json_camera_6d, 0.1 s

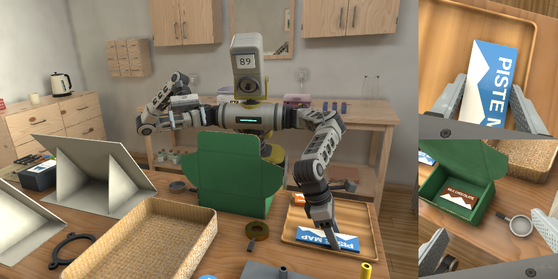R -78 -60 1077, 21 89 -40, -97 14 -20, 110. L 346 269 766, 42 89 17, -39 34 -85, 57. Base. Camera 559, -6 -94 -35
{"right": {"position": [-0.078, -0.060, 1.077], "rotation": [0.122, -0.432, -0.893, -0.970, 0.140, -0.199], "gripper": 0.110}, "left": {"position": [0.346, 0.269, 0.766], "rotation": [0.821, -0.291, -0.492, -0.391, 0.341, -0.855], "gripper": 0.057}, "base": [0.000, 0.000, 0.000]}

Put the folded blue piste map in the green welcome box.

{"right": {"position": [-0.078, -0.061, 1.077], "rotation": [0.122, -0.433, -0.893, -0.970, 0.139, -0.200], "gripper": 0.110}, "left": {"position": [0.344, 0.238, 0.760], "rotation": [0.821, -0.291, -0.492, -0.391, 0.341, -0.855], "gripper": 0.049}, "base": [0.000, 0.000, 0.000]}
